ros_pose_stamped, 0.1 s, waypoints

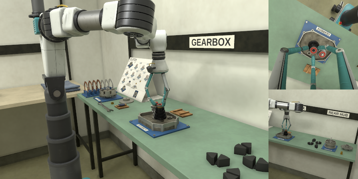R 426 -293 116, 0 0 -100, 4 100 0, 39, tips 0 -26 199, 22 13 199, -22 13 199. Base. Camera -118 -1145 416, 43 88 -22, 89 -45 -6
pose: {position: {x: 0.4257, y: -0.2926, z: 0.1157}, orientation: {x: 0.018, y: 1.000, z: -0.001, w: 0.001}}
gripper: {position: 0.0390}
thumb: {thumb_x: 0.0000, thumb_y: -0.0262, thumb_z: 0.1988}
index: {index_x: 0.0223, index_y: 0.0127, index_z: 0.1992}
middle: {middle_x: -0.0223, middle_y: 0.0130, middle_z: 0.1989}
base: {forward: 0.0000, left: 0.0000, turn_left: 0.000}

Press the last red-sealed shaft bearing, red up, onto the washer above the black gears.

pose: {position: {x: 0.4253, y: -0.2923, z: 0.1104}, orientation: {x: 0.018, y: 1.000, z: 0.000, w: 0.002}}
gripper: {position: 0.0417}
thumb: {thumb_x: 0.0000, thumb_y: -0.0271, thumb_z: 0.1990}
index: {index_x: 0.0240, index_y: 0.0136, index_z: 0.1996}
middle: {middle_x: -0.0238, middle_y: 0.0140, middle_z: 0.1993}
base: {forward: 0.0000, left: -0.0004, turn_left: 0.000}
